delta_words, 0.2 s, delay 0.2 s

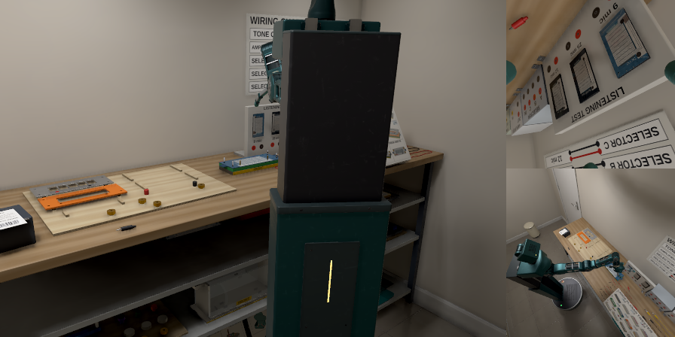R 100 238 1724, -5 71 70, -64 -56 52, 146, tips 0 -81 152, 70 41 152, -70 41 152. Base. Camera 503, 1 29 96, 100 -2 0

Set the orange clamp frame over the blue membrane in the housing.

R right 25 down 17 near 24 tipnear 14 ccw 30 tipright 30 close 1i500500500m500500500 B500500500
